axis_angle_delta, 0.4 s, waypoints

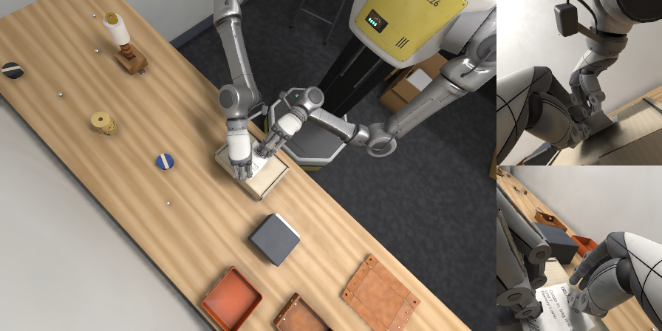R 718 -10 90, 14 39 -91, 67 64 38, 10, tips 17 39 133, 25 64 136, 6 65 135, -11 66 132. L 631 -22 107, 77 5 -64, -64 -9 -77, 0, tips 17 -41 134, 25 -53 135, 6 -56 135, -11 -49 130. Base. Camera 923 58 825, -29 -10 -95, -69 71 14

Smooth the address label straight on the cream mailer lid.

right position: 0.1 -0.2 -0.6; rotation: -0.81 0.29 -0.51 0.3; gripper: 2.6; thumb: -0.3 -1.6 0.3; index: 0.0 0.0 0.0; middle: 0.0 0.1 0.0; ring: 0.0 0.0 0.0
left position: 0.5 0.0 -0.2; rotation: -0.03 1.00 0.00 16.5; gripper: 0.5; thumb: -0.1 0.4 0.0; index: 0.1 -0.7 0.1; middle: 0.0 -0.4 0.0; ring: 0.0 -0.5 0.0
base: 0.0 0.0 0.0
